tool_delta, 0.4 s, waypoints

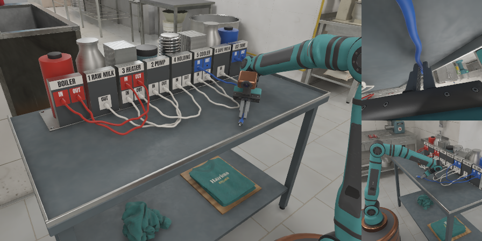R 267 541 961, -22 70 -68, 94 -2 -33, 7. Camera 568, 1 51 86, 100 -2 0

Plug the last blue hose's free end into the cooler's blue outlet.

R500490512497500498499
